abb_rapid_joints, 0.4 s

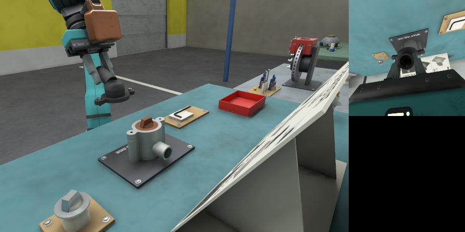R joints 17 -34 123 18 66 -36, 406 -40 1022, 48 14 -86, -28 96 0, 32. Camera 958 -187 1165, -76 49 -42, 55 84 0
MoveAbsJ [16.9,-34.5,123.0,17.6,66.5,-36.5], vmax, fine, tool0;
g_MoveTo 31.5;

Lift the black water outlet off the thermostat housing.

MoveAbsJ [22.7,-37.7,133.6,20.7,61.6,-45.1], vmax, fine, tool0;
g_MoveTo 21.5;
